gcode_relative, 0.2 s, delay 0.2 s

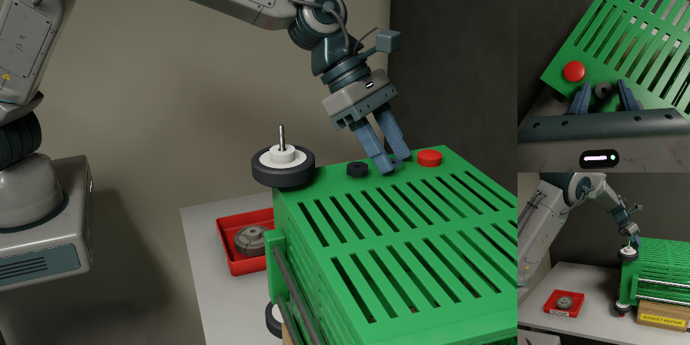R 644 -348 356, 32 -47 -82, -82 -57 0, 42. Base. Camera 307 -927 691, 20 86 -47, 96 -27 -7

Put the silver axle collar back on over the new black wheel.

G91 G1 X0.0 Y0.0 Z0.0 A0.0 B0.0 C0.0 S0.0
